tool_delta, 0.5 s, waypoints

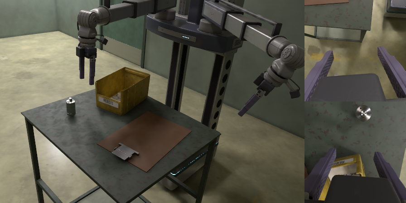R -232 468 1024, -3 100 -7, -67 3 74, 67. L 375 449 840, -34 91 22, 55 0 84, 78. Camera 623, 4 47 88, 100 -9 0

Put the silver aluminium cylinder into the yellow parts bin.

R571509505499499459503 L500500500500500500500
